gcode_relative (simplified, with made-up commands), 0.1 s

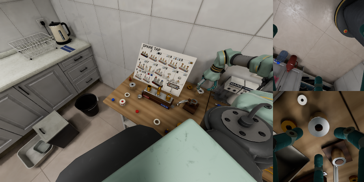R 261 -717 100, 0 1 -100, -75 66 1, 62, tips 0 -39 147, 34 19 147, -33 20 146. L 344 383 338, 0 0 -100, 0 -100 0, 142, tips 0 82 147, 71 -41 147, -71 -41 147. Base. Head -32 50. Camera 89 -42 651, 54 -34 -77, -53 -85 0

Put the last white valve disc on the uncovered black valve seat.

T1 G91 G1 X-0.2 Y-0.6 Z-1.9 A0.0 B0.0 C0.0 S61.5
